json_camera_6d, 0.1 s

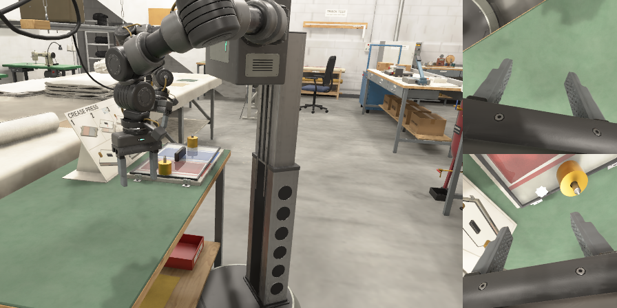R -311 -97 1419, -18 98 0, 90 16 -40, 76. L -234 60 899, -3 95 31, -78 17 -60, 69. Base. Camera 553, 3 -95 -31
{"right": {"position": [-0.311, -0.097, 1.419], "rotation": [0.399, 0.071, 0.914, 0.900, 0.162, -0.405], "gripper": 0.076}, "left": {"position": [-0.234, 0.060, 0.899], "rotation": [0.620, 0.264, -0.739, -0.784, 0.172, -0.596], "gripper": 0.069}, "base": [0.000, 0.000, 0.000]}

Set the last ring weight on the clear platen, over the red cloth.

{"done": true}
